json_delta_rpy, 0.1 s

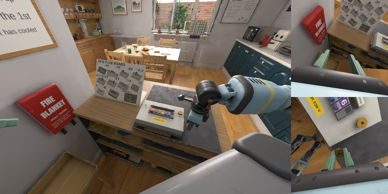R 346 -331 111, 1 0 -100, 61 -79 0, 24. L 452 307 301, 61 -28 -74, -42 -91 0, 62. Base. Head -20 40. Camera 156 -29 532, 72 -26 -64, -33 -94 0

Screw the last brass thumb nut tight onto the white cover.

{"right": {"position": {"x": 11.5, "y": 7.6, "z": 4.5}, "rotation": {"roll": -0.2, "pitch": 0.0, "yaw": 9.1}, "grip": 0.00}}
